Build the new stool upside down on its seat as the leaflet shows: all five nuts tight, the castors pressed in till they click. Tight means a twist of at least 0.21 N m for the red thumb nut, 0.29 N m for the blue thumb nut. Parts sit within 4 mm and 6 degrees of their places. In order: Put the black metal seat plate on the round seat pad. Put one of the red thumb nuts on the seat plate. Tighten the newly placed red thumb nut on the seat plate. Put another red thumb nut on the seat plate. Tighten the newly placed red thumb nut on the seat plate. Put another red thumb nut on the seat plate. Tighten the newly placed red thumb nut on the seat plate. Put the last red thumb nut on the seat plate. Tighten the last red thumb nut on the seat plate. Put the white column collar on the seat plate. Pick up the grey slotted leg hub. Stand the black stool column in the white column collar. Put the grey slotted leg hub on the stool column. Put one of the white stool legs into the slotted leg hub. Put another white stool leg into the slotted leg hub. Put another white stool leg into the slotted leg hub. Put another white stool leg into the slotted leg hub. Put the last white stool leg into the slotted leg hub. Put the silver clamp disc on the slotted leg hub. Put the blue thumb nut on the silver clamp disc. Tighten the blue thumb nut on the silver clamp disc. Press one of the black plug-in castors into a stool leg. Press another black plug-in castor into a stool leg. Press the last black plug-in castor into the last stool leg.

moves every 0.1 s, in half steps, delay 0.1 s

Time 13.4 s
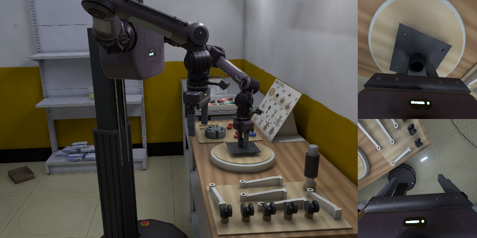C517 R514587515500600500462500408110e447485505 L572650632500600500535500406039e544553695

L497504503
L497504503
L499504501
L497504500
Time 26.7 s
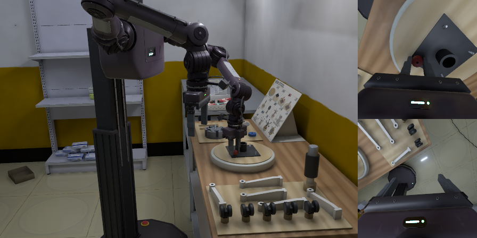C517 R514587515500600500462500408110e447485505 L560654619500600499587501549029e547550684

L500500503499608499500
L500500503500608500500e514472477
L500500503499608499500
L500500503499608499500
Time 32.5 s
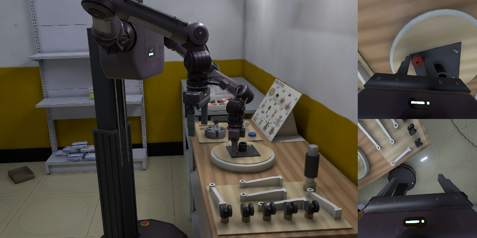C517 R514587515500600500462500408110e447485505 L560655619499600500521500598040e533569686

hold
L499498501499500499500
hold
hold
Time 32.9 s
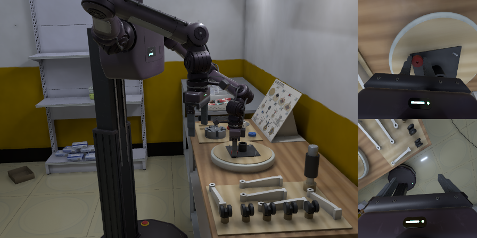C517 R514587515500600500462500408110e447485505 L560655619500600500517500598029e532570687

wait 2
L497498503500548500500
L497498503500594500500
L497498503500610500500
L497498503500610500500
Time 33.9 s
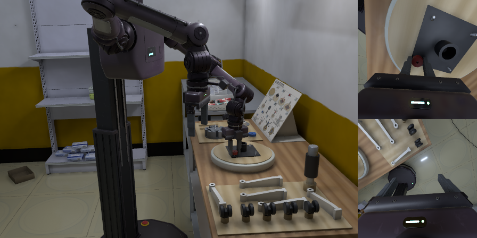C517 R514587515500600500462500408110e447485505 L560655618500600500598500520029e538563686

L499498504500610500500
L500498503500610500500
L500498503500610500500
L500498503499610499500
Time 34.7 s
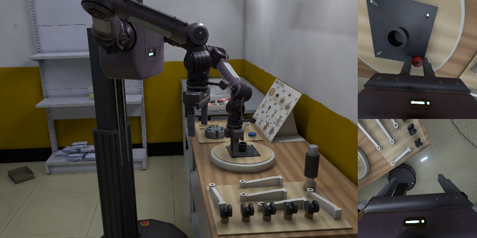C517 R514587515500600500462500408110e447485505 L560655619500600501507501400029e546552683

L500498503500610500500
L500498503500612500500
L500498500500612500500
L500498500500610500500
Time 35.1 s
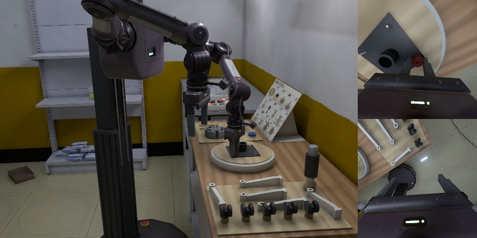C517 R514587515500600500462500408110e447485505 L560655619500600501430500429029e550545681

L500498500499610501500
L499498501500610500500
L499498501500610500500
L499498501500610500500
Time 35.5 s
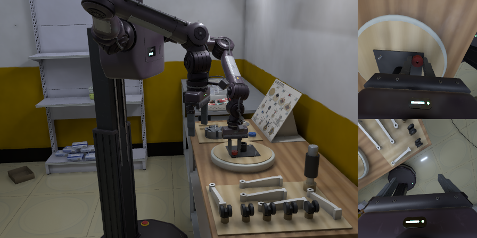C517 R514587515500600500462500408110e447485505 L560655619501600500400500505029e552539677

L499498501500610500500e508466466
L499498501500602500511
L499498501500564500500
hold
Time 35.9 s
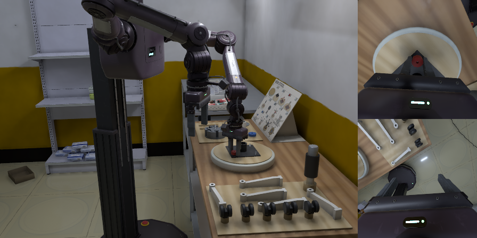C517 R514587515500600500462500408110e447485505 L560655619500600500436500576029e554532671

hold
L499498501500500500500
hold
hold
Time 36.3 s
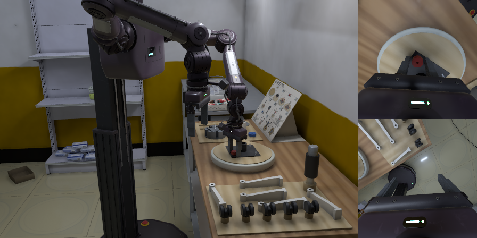C517 R514587515500600500462500408110e447485505 L560655618500600500444500583040e554531670

hold
L497500503500452500500
L497500503500406500500
L499500504500390500500
L500500503500390500500
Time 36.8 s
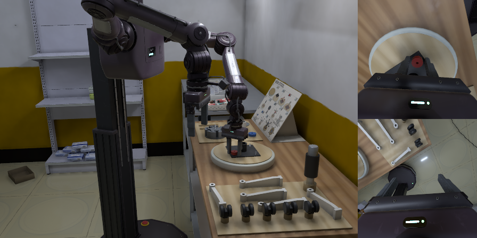C517 R514587515500600500462500408110e447485505 L560655618500600500413500549040e553534673

L500500503500390500500
L499498501500390500500
L499498501500390500500
L499500501499390499500
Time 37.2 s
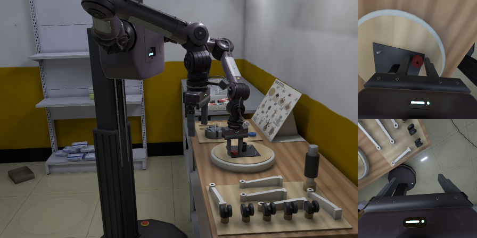C517 R514587515500600500462500408110e447485505 L560655618500600500406500467040e551541678

L500500503499390499500
L497498503500390500500
L497498503500390500500
L499500501500390500500
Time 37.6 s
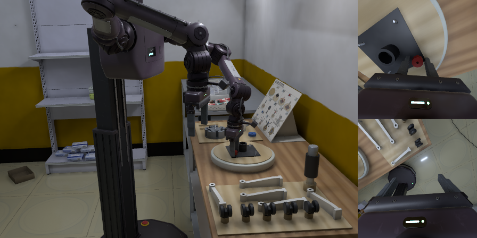C517 R514587515500600500462500408110e447485505 L560655619500600500462500407040e548548682

L499500501500390500500e487522501
L499500501500390500500
L499498501500390500500
L497498503500392500500
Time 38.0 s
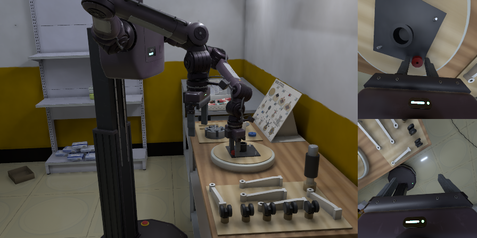C517 R514587515500600500462500408110e447485505 L560655619500600500544500410040e545554684

L499498501500390500500
L499500501500390500500
L499500501500390500500
L499500501500390500500
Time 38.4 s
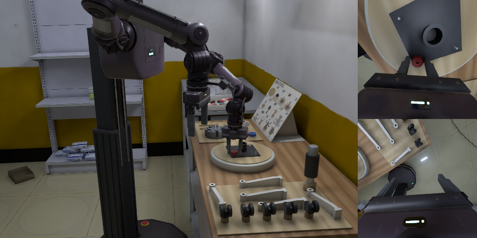C517 R514587515500600500462500408110e447485505 L560655619500600500596500474040e541560686

L499498501500390500500e486518497
L499498501500390500500
L499498501500390500500
L499500501500392500500
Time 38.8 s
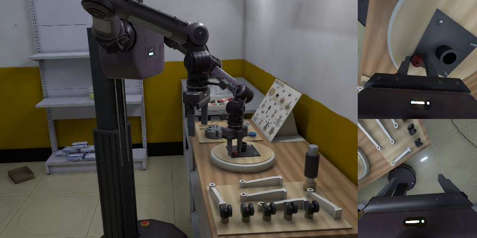C517 R514587515500600500462500408110e447485505 L560655618500600500584500555040e537564686

L499500501500392500500
L499498501500398500460
L499498504500436500500
hold
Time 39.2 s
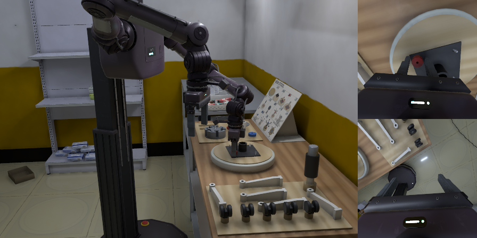C517 R514587515500600500462500408110e447485505 L560655619500600500522500598040e532570686

hold
L499500501500500500500
hold
hold
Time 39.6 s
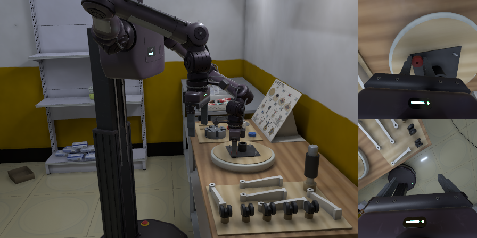C517 R514587515500600500462500408110e447485505 L560655619500600500518500598029e532570686

hold
L500500503500546500500
L500498503499594499500
L500498503499610499500e528472500
L500500503500610500500
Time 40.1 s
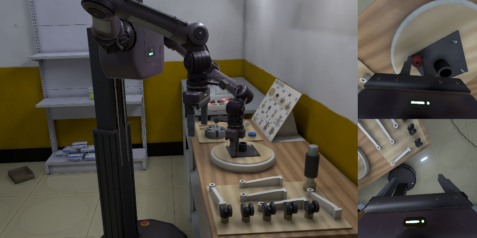C517 R514587515500600500462500408110e447485505 L560655619500600500560500580029e534568686

L500500503500610500500
L499500501499610499500
L499500501499610499500
L499500501500610500500
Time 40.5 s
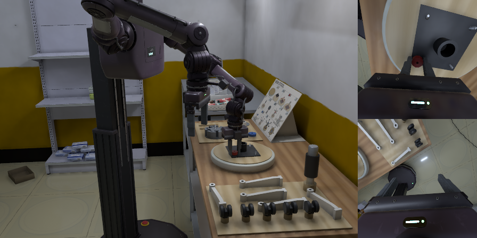C517 R514587515500600500462500408110e447485505 L560655619500600500600500508029e539563686

L499500501500610500500
L499500501500610500500
L499500501500610500500
L499500501500610500500e520472489
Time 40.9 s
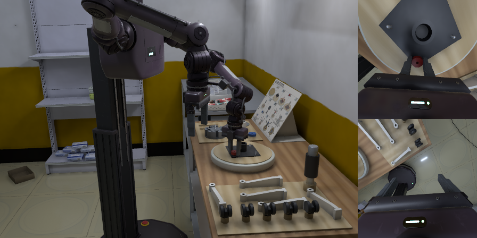C517 R514587515500600500462500408110e447485505 L560655619500600500572500431029e542558685

L499500501500610500500
L499500501500610500500
L499500501500610500500
L499500501500610500500
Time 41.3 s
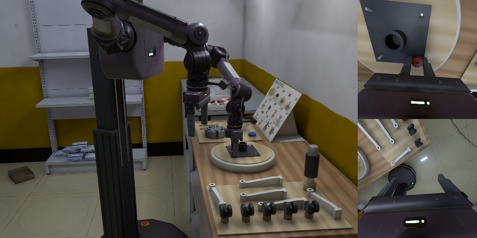C517 R514587515500600500462500408110e447485505 L560655619500600500496500400029e546552683

L499500501500610500500
L499500501500610500500
L500500503500610500500e514468477
L500500503500612500500
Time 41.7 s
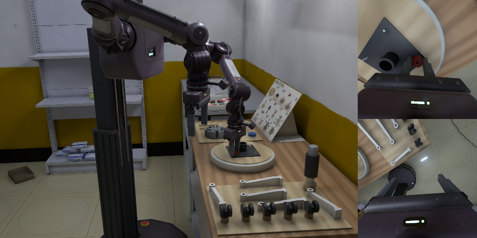C517 R514587515500600500462500408110e447485505 L560655619500600500423500436029e549546681

L500500503500610500500
L500500503500610500500
L500500503500610500500
L500500503500610500500
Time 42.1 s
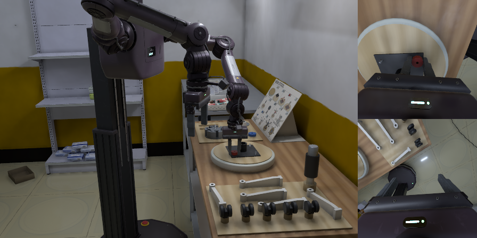C517 R514587515500600500462500408110e447485505 L560655618500600500401500516029e552539677

L500500503500610500500
L500500503500602500511
L500500503500564500500
hold
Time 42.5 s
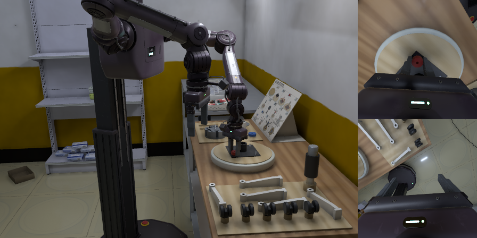C517 R514587515500600500462500408110e447485505 L560655619500600500440500580029e554533671

L500500503500502500500
hold
hold
hold
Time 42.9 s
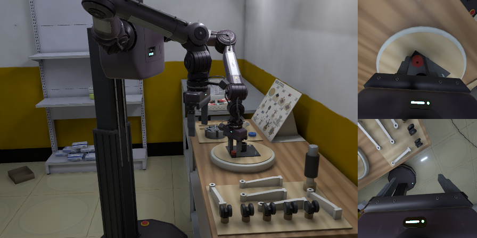C517 R514587515500600500462500408110e447485505 L560655619500600500444500583040e554532671

hold
hold
L499498501500454500500
L499498501500406500500
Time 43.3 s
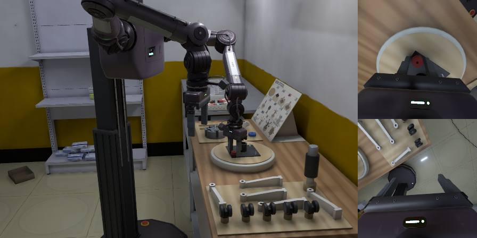C517 R514587515500600500462500408110e447485505 L560655619500600500440500580040e554532671

L499498504500390500500
L499498504500390500500
L499500501500390500500
L499500501500390500500
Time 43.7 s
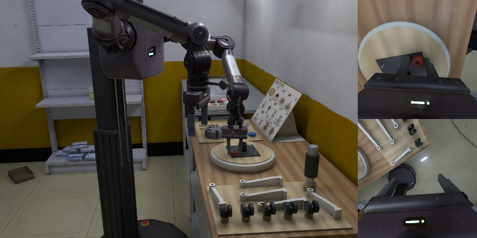C517 R514587515500600500462500408110e447485505 L560655619500600500400500509040e552538676

L499500501500390500500
L500498503500390500500
L499498501500390500500e490524507
L499500501500390500500
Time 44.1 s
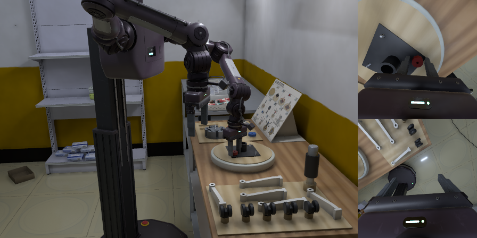C517 R514587515500600500462500408110e447485505 L560655619500600500427500431040e550545681

L497500503500390500500
L497498503500390500500
L499498501500390500500
L499500501500390500500
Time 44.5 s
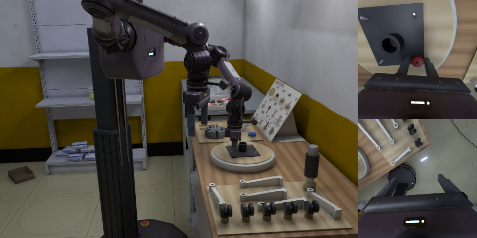C517 R514587515500600500462500408110e447485505 L560655619500600500503500400040e547551683

L499500501500390500500
L499500501500390500500
L499498501500390500500
L499498501500390500500e487520499
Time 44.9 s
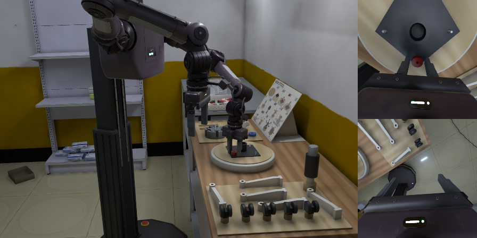C517 R514587515500600500462500408110e447485505 L560655619500600500577500436040e543557686

L499500501500390500500
L499500501500390500500
L499498501500390500500
L499498501500390500500
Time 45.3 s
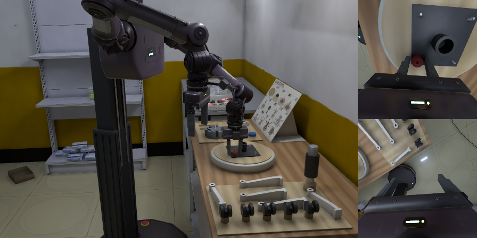C517 R514587515500600500462500408110e447485505 L560655618500600500599500516040e539562687

L497500503500390500500
L500500503500390500500
L500498503500390500500
L499498501500398500460e484516493
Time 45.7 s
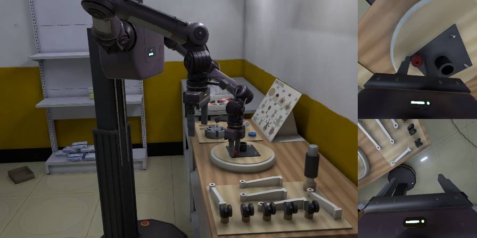C517 R514587515500600500462500408110e447485505 L560655619500600500554500584040e534568687

L499500501500438500500
L499500501500480500500
hold
L499498501
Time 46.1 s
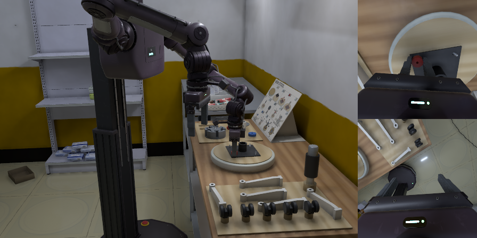C517 R514587515500600500462500408110e447485505 L560655619500600500518500598029e532570686

hold
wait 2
L499498501500546500500
L499498501500594500500
L499498501499610501500
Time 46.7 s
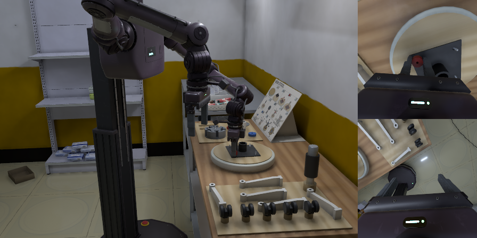C517 R514587515500600500462500408110e447485505 L560655619500600500542500591029e533569686

L499498501499610501500
L499498501499610501500
L499498501499610501500
L499498501499610501500e524472493
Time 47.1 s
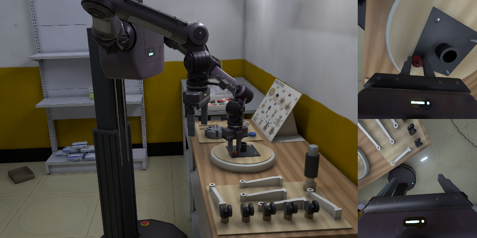C517 R514587515500600500462500408110e447485505 L560655619500600500596500529029e537565686

L499498501499610501500
L499498501500610500500
L499498501500610500500
L499498501500610500500
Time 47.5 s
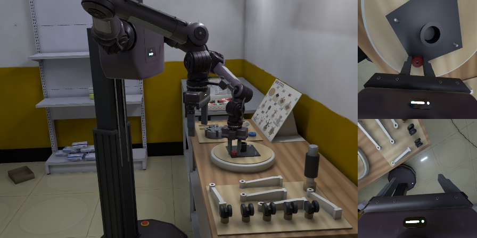C517 R514587515500600500462500408110e447485505 L560655619500600500585500447029e542559686

L499498501500610500500
L499498501500610500500
L499498501500610500500
L499498501500610500500e518470482
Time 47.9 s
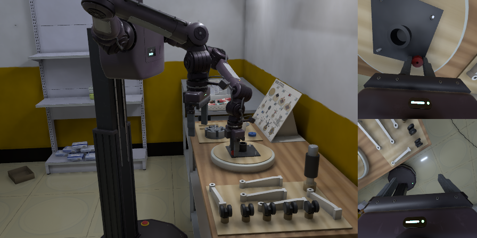C517 R514587515500600500462500408110e447485505 L560655619500600500518500402029e545554684

L499498501500610500500
L499498501500610500500
L499498501500610500500
L499498501500610500500
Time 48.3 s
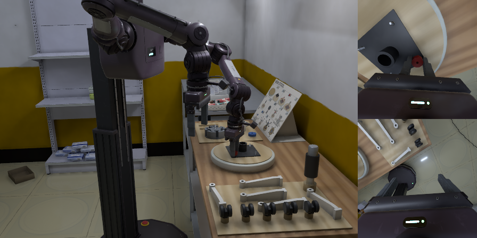C517 R514587515500600500462500408110e447485505 L560655619500600500438500421029e549547681

L499498501500610500500
L499498501500610500500
L499498501500610500500
L499498501500612500500
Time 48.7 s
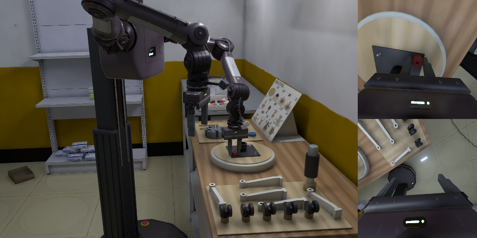C517 R514587515500600500462500408110e447485505 L560656619500600500400500494029e551541678

L499498501500610500500e510464467
L499498501500610500500
L499498501500602500511
L499498501500562500500
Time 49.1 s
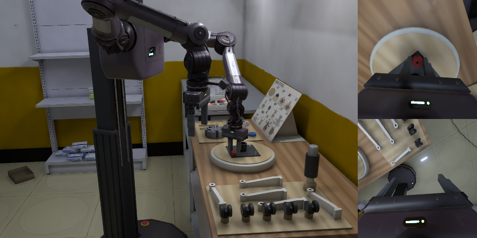C517 R514587515500600500462500408110e447485505 L560656619500600500429500571029e553534672

L499498501500522500500
hold
hold
hold
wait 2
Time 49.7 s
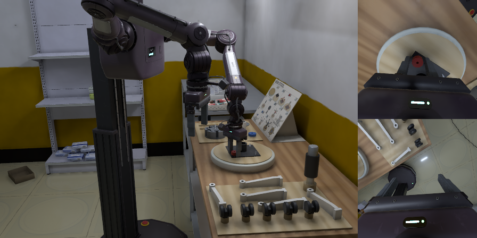C517 R514587515500600500462500408110e447485505 L560655618500600500444500583040e554532670

L500500503499452499500
L500500503499404499500
L499500504500390500500
L499498501500388500500
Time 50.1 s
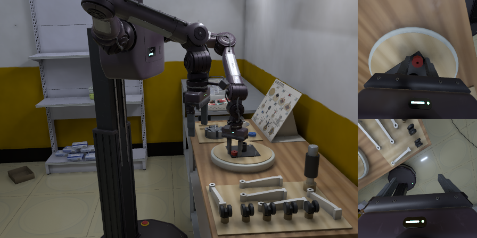C517 R514587515500600500462500408110e447485505 L560656618500600500413500549040e553535673

L499498501500388500500
L497498503500388500500
L499500504500388500500
L500500503500388500500
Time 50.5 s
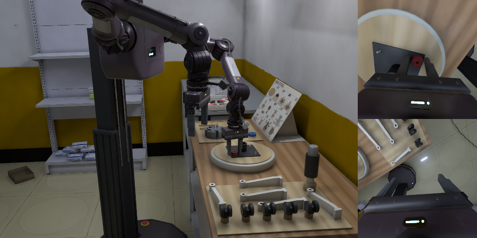C517 R514587515500600500462500408110e447485505 L560655618500600500406500465040e551542678

L500500503500390500500
L497498500500390500500
L499498501500388500500
L499500501501388499500
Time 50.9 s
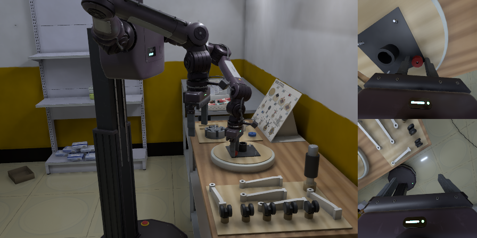C517 R514587515500600500462500408110e447485505 L560655618499600500464500407040e548549682

L497500503501388499500
L497498503500390500500e487520504
L500498503500390500500
L499500501500388500500
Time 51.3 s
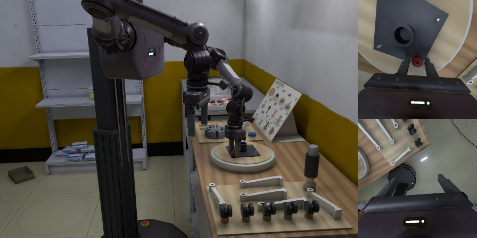C517 R514587515500600500462500408110e447485505 L560655619499600500547501412040e545554684

L497500500500388500500
L499500501500388500500
L499498501500388500500
L499498501500388500500
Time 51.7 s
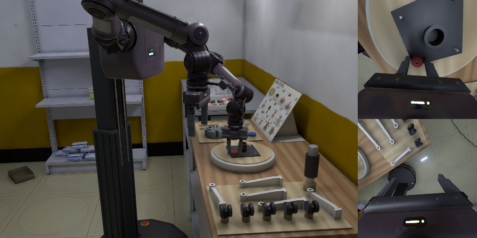C517 R514587515500600500462500408110e447485505 L560656619499600500598501479040e541560686

L499498501500390500500
L499500501501398499460
L499500501501436499500
L499498501500478500500
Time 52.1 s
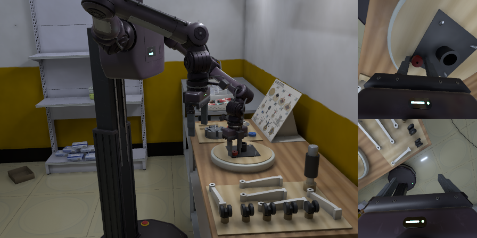C517 R514587515500600500462500408110e447485505 L560656618500600500585500553040e536565686

hold
hold
hold
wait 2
L500500503499544499500e514484497
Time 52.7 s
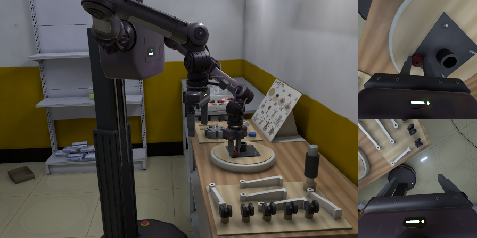C517 R514587515500600500462500408110e447485505 L560655619500600500582500557029e536566686

L500500503499588499500
L500500503500602500500
L500500503500604500500
L500500503500604500500
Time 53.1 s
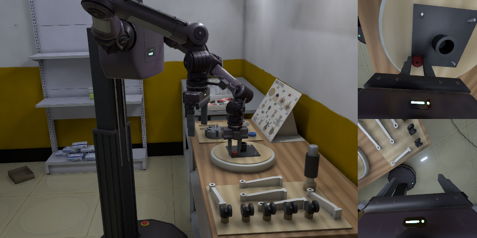C517 R514587515500600500462500408110e447485505 L560655618500600500600500497029e539562686

L500500503500604500500
L500500503500604500500
L500500503500604500500
L500500503500604500500
